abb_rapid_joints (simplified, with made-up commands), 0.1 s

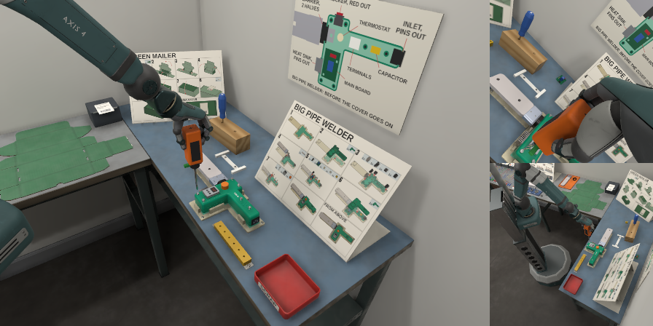R joints 37 21 121 1 2, 487 -299 1047, 2 1 -100, 79 -62 1, 36, tips 15 20 124, 21 73 125, 4 70 125. Torso joints 720. Base. Camera -181 -584 1520, 78 16 -61, 21 -98 1
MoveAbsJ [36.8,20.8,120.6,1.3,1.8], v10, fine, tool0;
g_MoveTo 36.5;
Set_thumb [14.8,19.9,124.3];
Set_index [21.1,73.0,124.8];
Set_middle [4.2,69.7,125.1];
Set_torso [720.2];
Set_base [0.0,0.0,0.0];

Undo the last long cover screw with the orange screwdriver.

MoveAbsJ [36.9,21.8,121.0,-0.1,1.7], v80, fine, tool0;
g_MoveTo 21.5;
Set_thumb [18.8,55.9,112.3];
Set_index [20.4,52.7,119.1];
Set_middle [4.2,55.2,120.3];
Set_base [-0.1,0.0,0.0];
